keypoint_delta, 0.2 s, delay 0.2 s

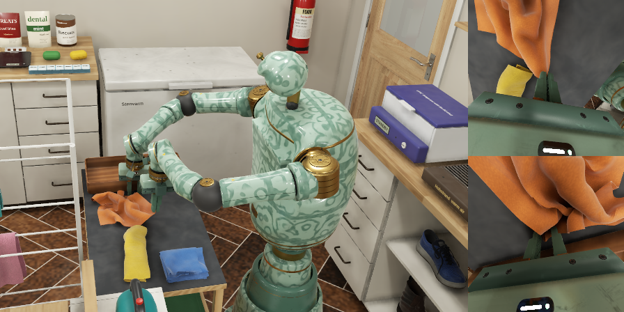R -266 1119 1608, -3 100 -1, -98 -3 -21, 21. L -171 1057 1451, -8 100 -2, 93 8 36, 2. Base. Camera 1132, 4 50 87, 100 -8 0

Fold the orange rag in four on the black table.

R496504500506499500497499498 L499500500496501498504501502 B500500500
